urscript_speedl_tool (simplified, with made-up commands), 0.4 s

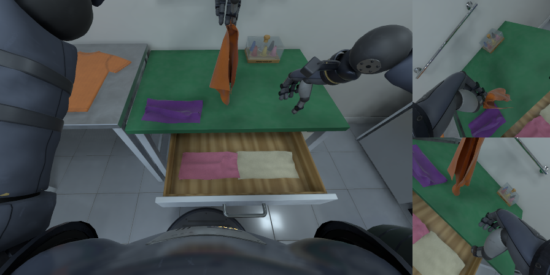R 258 344 349, 1 100 -8, -22 8 97, 50, tips 15 14 125, 21 79 126, 4 79 126, -13 79 122, -28 81 109. L 67 177 478, -4 98 -20, -20 -21 -96, 0, tips 19 -50 119, 22 -56 127, 5 -39 121, -12 -47 122, -28 -83 110. Base. Head 0 57. Camera 1264, 0 84 54, 100 0 0

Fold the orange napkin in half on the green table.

right: speedl(in_tool([0.025, 0.016, 0.006, -0.23, 0.24, 0.23]), a=5)
right: rq_move(147)
right: set_thumb([0.000, 0.005, 0.000])
right: set_index([0.000, -0.003, -0.001])
right: set_middle([0.000, -0.004, -0.002])
right: set_ring([0.000, -0.003, 0.000])
right: set_little([0.000, -0.002, 0.000])
left: speedl(in_tool([0.000, 0.000, 0.000, 0.00, 0.00, 0.00]), a=5)
left: rq_move(255)
left: set_thumb([0.000, 0.000, 0.000])
left: set_index([0.000, 0.000, 0.000])
left: set_middle([0.000, 0.000, 0.000])
left: set_ring([0.000, 0.000, 0.000])
left: set_little([0.000, 0.000, 0.000])
set_base([0.000, 0.000, 0.000])
set_head([0.00, 0.00])
